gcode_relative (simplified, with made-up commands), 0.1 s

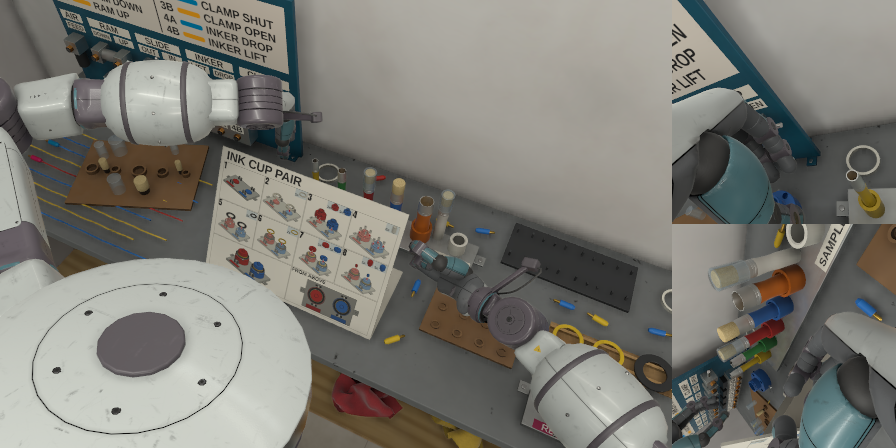R 631 4 193, -2 97 26, 45 24 -86, 11, tips 24 36 133, 26 80 136, 9 55 93. L 712 361 206, 4 1 -100, -83 -56 -4, 33, tips 21 -31 153, 33 -84 155, 9 -85 155. Base. Camera 40 -209 1059, 51 33 -80, 55 -84 1

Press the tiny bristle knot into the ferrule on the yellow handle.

T2 G91 G1 X-8.2 Y22.7 Z-5.5 A-0.5 B0.0 C2.5 S33.0
